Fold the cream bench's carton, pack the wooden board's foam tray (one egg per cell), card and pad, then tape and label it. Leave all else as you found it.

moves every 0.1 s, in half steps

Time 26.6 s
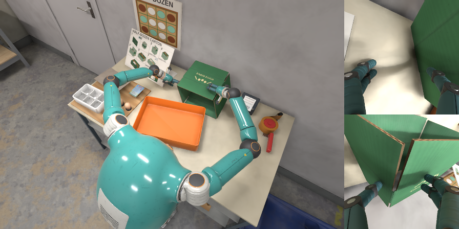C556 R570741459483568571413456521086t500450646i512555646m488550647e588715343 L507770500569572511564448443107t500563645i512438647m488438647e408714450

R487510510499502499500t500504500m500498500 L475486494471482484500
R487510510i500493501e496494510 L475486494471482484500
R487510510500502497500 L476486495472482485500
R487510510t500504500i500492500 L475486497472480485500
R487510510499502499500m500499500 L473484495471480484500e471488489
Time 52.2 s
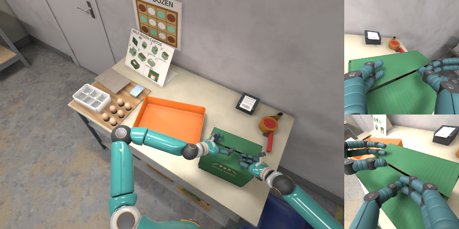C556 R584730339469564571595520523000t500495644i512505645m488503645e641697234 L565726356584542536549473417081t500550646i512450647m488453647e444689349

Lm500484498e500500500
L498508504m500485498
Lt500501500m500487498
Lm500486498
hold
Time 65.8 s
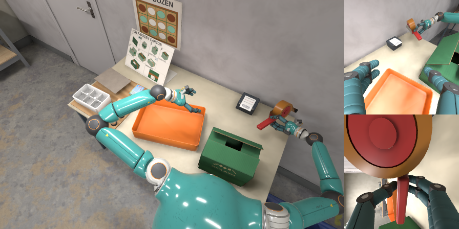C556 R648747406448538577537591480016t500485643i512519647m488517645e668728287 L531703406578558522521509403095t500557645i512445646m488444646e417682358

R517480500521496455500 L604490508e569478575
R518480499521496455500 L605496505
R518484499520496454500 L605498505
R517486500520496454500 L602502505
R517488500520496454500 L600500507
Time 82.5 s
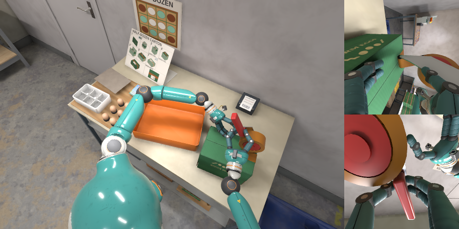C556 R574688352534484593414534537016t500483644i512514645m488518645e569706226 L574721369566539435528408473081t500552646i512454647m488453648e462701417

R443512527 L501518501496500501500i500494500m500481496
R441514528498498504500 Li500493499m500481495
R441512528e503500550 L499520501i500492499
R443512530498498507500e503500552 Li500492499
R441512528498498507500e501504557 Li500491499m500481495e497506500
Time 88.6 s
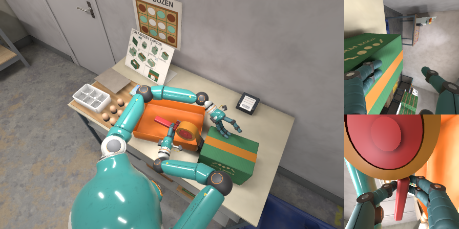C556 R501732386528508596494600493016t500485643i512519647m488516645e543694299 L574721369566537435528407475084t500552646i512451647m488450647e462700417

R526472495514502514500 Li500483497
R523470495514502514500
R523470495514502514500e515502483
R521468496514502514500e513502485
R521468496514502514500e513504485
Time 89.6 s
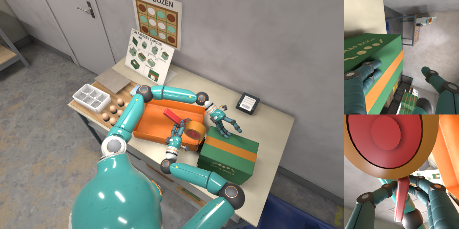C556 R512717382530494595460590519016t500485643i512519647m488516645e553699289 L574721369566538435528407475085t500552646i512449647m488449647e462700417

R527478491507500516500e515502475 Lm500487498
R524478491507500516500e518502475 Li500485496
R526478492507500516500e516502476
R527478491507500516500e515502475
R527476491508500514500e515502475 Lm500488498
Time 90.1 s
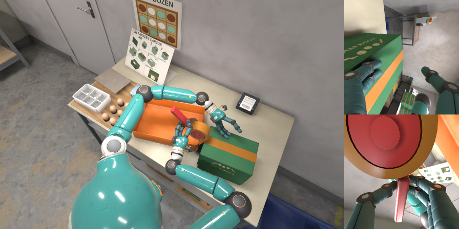C556 R518710379531492595444579526016t500485643i512519646m488516645e558700282 L574721369566538435528407475085t500552646i512450647m488449647e462700417

R523480492507500513500e512502478
R516488496504502507500e507500487 Li500484497
Re502496496
hold
hold
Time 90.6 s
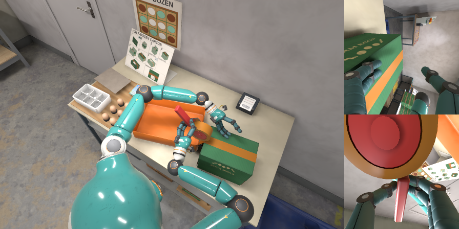C556 R520708378532490594439574529016t500485643i512519646m488516645e560701279 L574720369566538435528407475085t500552646i512450647m488449647e462700417

R474494505496500493500 L497496503i500484497
R447484509496498490500 L496466507m500489497
R443466510496498490500 L488436528
R453450506496498493500e477456528 L482414548i500503501m500505501
R472424505e481442512 L477414557i500512502m500509502
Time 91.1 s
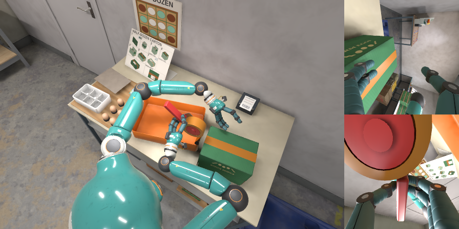C556 R509700380531491595442578526016t500484643i512518646m488516645e555695286 L571706377565538434529407476095t500551646i512438645m488441645e460695417

R490412501500498503500e493442493 L476418562i500513502m500510502
R513428485498498516500e509456469 L480410549502500493500i500509501
R532462467492500530500 L485406531503498486500
R545486454489502538500 L488400511503498480500
R549502450489506544500 L487402501505498479500
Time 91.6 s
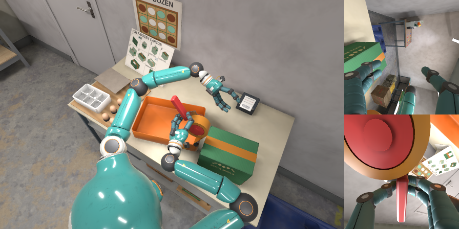C556 R515687373532504595425562523016t500484644i512518646m488516645e558687277 L566680386570531436519405474085t500552646i512449646m488449647e455687417

R548504452490508545500 L477406499506500478500
R546506456490512545500 L465418498506502480500
R545506457492514544500 L448438494507502485500
R542504460495516544500i500478490m500480491 L432456493509502486500e436482508
R539504463496518545500e514508468 L417472494510504488500
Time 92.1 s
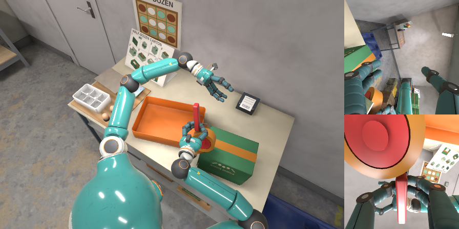C556 R528689360537525589408525531016t500483644i512517646m488516645e564691265 L553662385574525437503406466085t500552646i512449646m488449647e445681418

R538504464497518544500e511510471 L403488493510504490500
R536502466500520544500e511510471 L394496493510502490500
R535504467500520544500 L393500492510502490500
R533504468500522544500t500522489m500481492 L398508489509502495500
R533504471500522544500 L408520491507500496500
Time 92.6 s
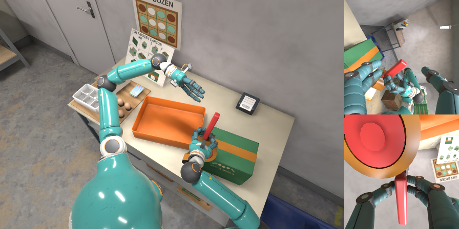C556 R537691351539541582414485548016t500483644i512516645m488515644e567695257 L524662382575524439495409458085t500552646i512449646m488449647e417681417

R535504473502522542500 L424536495503498500500
R532504472505522543500 L441552496500498506500
R532504475505524543500 L460572496495500513500
R530506477505524543500 L473588498492500518500
R530506477505522543500 L486600500488500522500
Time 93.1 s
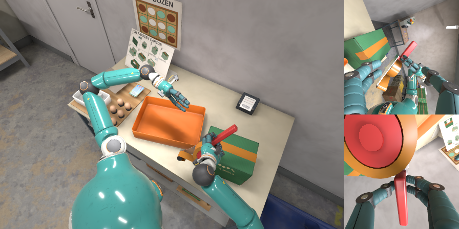C556 R546693343537553576439452563016t500482644i512515645m488515644e569699252 L512681381574529439504408461085t500552646i512449646m488449647e397681410

R532504478505522543500t500524488i500481491m500482493 L492608500485500525500
R530504480506524544500 L494610500485500528500
R529506481506526544500 L494606500485500528500
R529506481506524544500 L494592500487500524500
R530504482506524544500 L496570501490500518500
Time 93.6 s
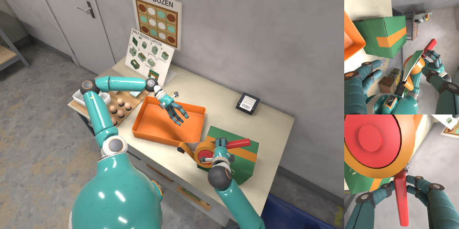C556 R554695338530562572479430569016t500482644i512515645m488515644e570705247 L510708381566536435526407475085t500552646i512449646m488449647e397681411

R530506482507526543500 L499538499494500511500
R530506482507526543500
R529506484509524544500
R529506484509524544500
R529506484507526543500
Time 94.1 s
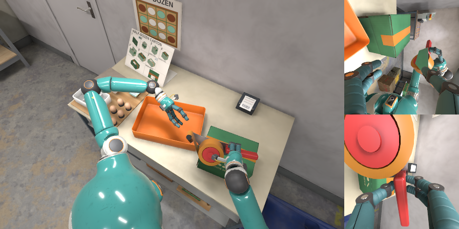C556 R562697333522567571525426562016t500482644i512515645m488515644e570711243 L510711381565538434529407476085t500552646i512449646m488449647e398682412

R529506484507526543500 L499500501
R530508485507526543500
R530508485509526541500 L500500500
R529506484510526543500i500483492m500483494
R529506484510526543500
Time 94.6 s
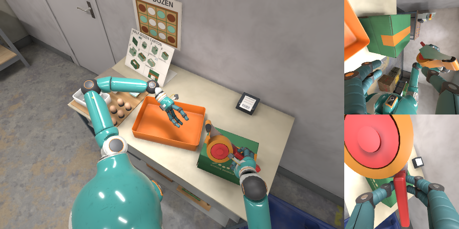C556 R570699329513568572566439545016t500482644i512515645m488515644e569717239 L510711381565538434529407476085t500552646i512449646m488449647e398682412

R530506485510526543500
R529508487510526543500
R529508484509526541500
R529508484509524541500
R529506484510526543500e496516482
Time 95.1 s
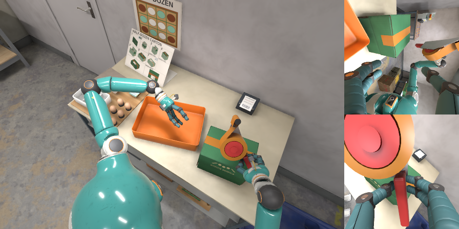C556 R578702325505565576592468521016t500482644i512515645m488516644e568723235 L510711381565538434529407476085t500552646i512449646m488449647e398682412

R527508485510526543500
R529506484510526540500
R532508484510526540500
R532508484510526540500
R533510485510526543500
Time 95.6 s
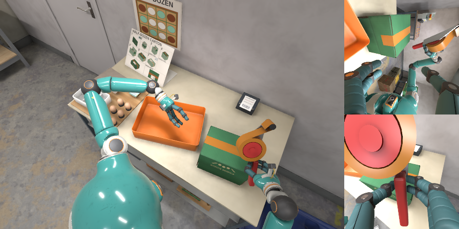C556 R586704321501559580600505495016t500482644i512515645m488515644e567728230 L510711381565538434529407476085t500552646i512449646m488449647e398682412

R531510487512526541500
R531510489510526540500
R530510491510526540500
R528510492510524540500
R528512495512524541500
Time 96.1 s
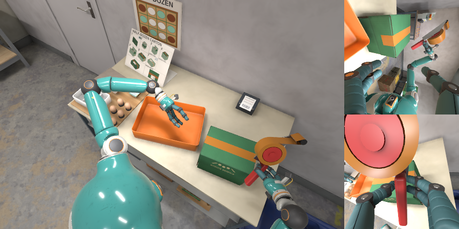C556 R594708319499552585586544474016t500482644i512516646m488515644e565733228 L510711381565538434529407476085t500552646i512449646m488449647e398682412

R526510498512524541500
R524510502512522541500
R520508506510520537500t500524488i500480491m500484494
R511506503505512523500
hold
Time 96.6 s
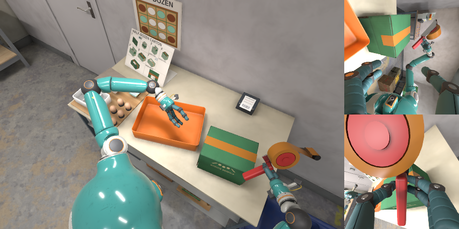C556 R600710319499545589563570465016t500483644i512517646m488516645e564738229 L510711381565538434529407476085t500552646i512449646m488449647e398682412

hold
hold
hold
hold
R499496499
R497496497
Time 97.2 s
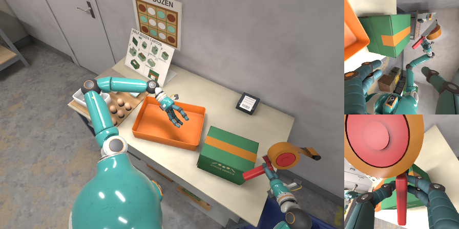C556 R599710319499545589563570466016t500483644i512517646m488516645e564738229 L510711381565538434529407476085t500552646i512449646m488449647e398682412

hold
hold
hold
R507504504505508517500
R515508510509516536500
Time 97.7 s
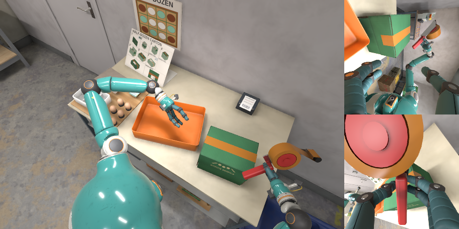C556 R600711320498543590554576465016t500484644i512517646m488516645e564738229 L510711381565538434529407476085t500552646i512449646m488449647e398682412

R518512516510520543500
R516510520512520544500i500478490
R515512524512518544500
R516512529512518541500
R518514530510518543500
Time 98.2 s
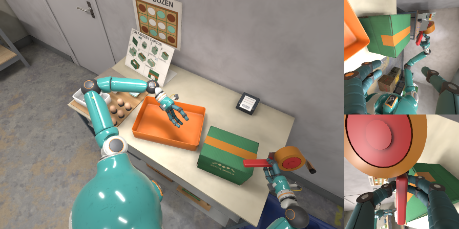C556 R605714327498534594511594467016t500484644i512517646m488516645e562743234 L510711381565538434529407476085t500552646i512449646m488449647e398682412

R515514527510516540500
R508508517506508524500
hold
hold
hold
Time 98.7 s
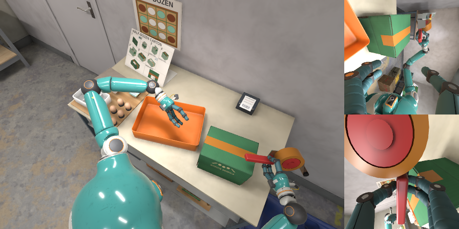C556 R607716330498530595494595470016t500484644i512518646m488516645e561745238 L510711381565538434529407476085t500552646i512449646m488449647e398682412

hold
B502498503
B505494509
B508489515
B512485521
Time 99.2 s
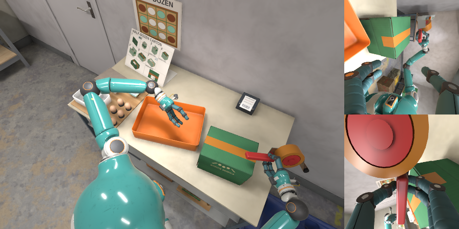C556 R609716334495530595495595470016t500484644i512518646m488516645e565745239 L510711382567537436530407477085t500552646i512449646m488449647e398682409

B515481527
B518478532
B520475537
B523472541
R501498499 B525469545
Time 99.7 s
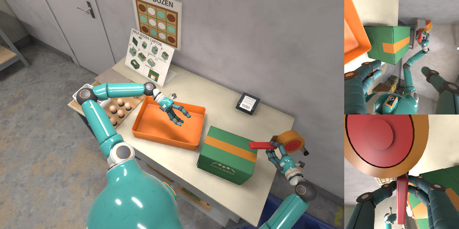C556 R616716350482530594499595469016t500484644i512518646m488516645e585745250 L512711384575537446533407481085t500552646i512449646m488449647e397682397

B527467548
Ri500477489 B528466550
B529466551
B530465553
R499498501500500497500 B530464553
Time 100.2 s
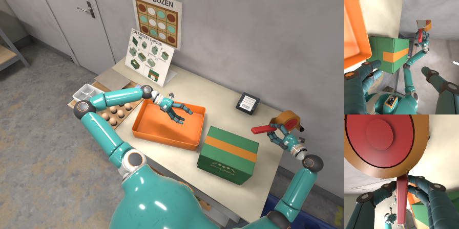C556 R623716376464530588505595470016t500484644i512518646m488516645e611745270 L514711388585537462536407488085t500552646i512449646m488449647e399682378

B529465552
B529466551
B528467549
B526469546
B524471543
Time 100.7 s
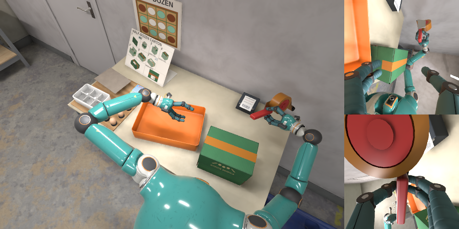C556 R625716398449530581511595471016t500484643i512518646m488516645e634745296 L516711392590538477537407495085t500552646i512449646m488449647e404682360

B521473539
B518477534
B516480529
B513484523
B510488518
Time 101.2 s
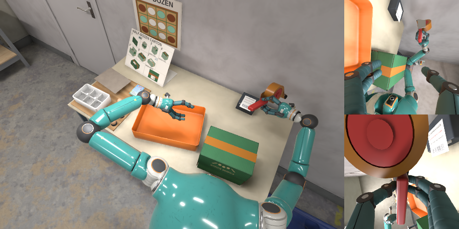C556 R624716416439530573514595473016t500484643i512518646m488516645e645745314 L516711395592538489538407500085t500552646i512449646m488449647e409682350

B506492512
B503496506
hold
hold
hold
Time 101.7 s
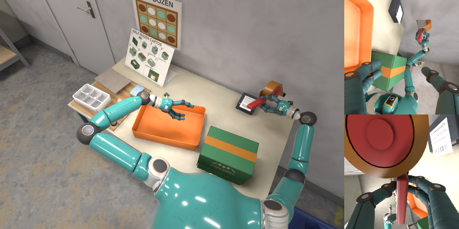C556 R623716418438530572515595473016t500484643i512518646m488516645e647745317 L516711396592538490538407500085t500552646i512449646m488449647e410682348

R501498499
hold
hold
hold
R512520492501502499500
R527546482500504500500
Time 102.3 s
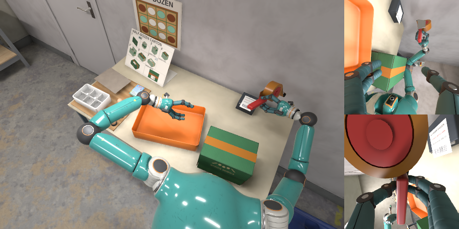C556 R624717417438530573515595473016t500484644i512518646m488516645e647746316 L516711396592538490538407500085t500552646i512449646m488449647e410682348

R540568476500506503500
R547578471501506501500t500522489i500476488m500483494
R549588470500506503500
R550586472500506503500
R547590471500506500500
